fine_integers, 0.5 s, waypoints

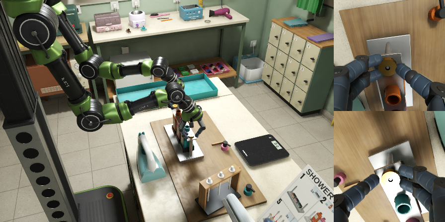R 585 -265 168, 0 0 -100, -96 29 0, 27, tips 0 -23 146, 12 21 146, -12 22 147. L 585 -26 168, 0 0 -100, 97 -23 0, 17, tips 0 17 145, 12 -18 147, -12 -16 146. Base. Camera 236 -1160 1006, 21 78 -59, 96 -28 -3
58501,-26470,16788,-18695,25212,-34,2747,0,-2299,14557,1152,2145,14626,-1151,2172,14705,58541,-2618,16773,-24600,-19527,0,1671,0,1683,14516,1152,-1810,14685,-1151,-1586,14616,0,0,0

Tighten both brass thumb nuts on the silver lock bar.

58494,-26410,16803,-18697,25215,-36,2711,0,-2307,14552,1151,2079,14616,-1151,2183,14700,58476,-2270,16730,-15728,-27150,48,2492,0,2120,14560,1151,-2227,14698,-1152,-2028,14654,3,6,3
